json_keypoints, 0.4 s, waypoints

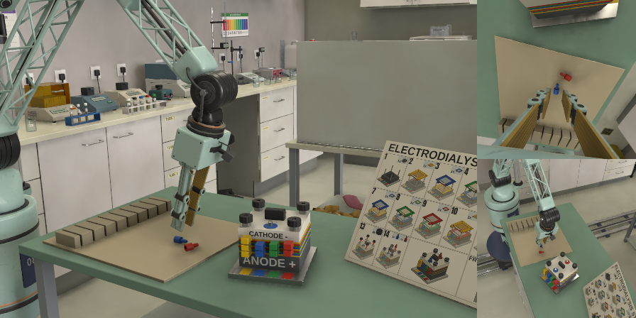R 656 -172 928, -29 11 -95, -36 -93 0, 32. Base. Camera 1005 -1465 1397, -15 96 -23, 99 15 -3
{"arm": {"points": [690.1, -184.4, 1042.6, 665.0, -147.3, 928.3, 646.2, -196.0, 928.5]}, "base": [0.0, 0.0, 0.000]}

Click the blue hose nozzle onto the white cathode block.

{"arm": {"points": [690.4, -184.5, 1039.3, 665.4, -147.3, 925.0, 646.6, -196.0, 925.2]}, "base": [0.1, 0.1, 0.000]}
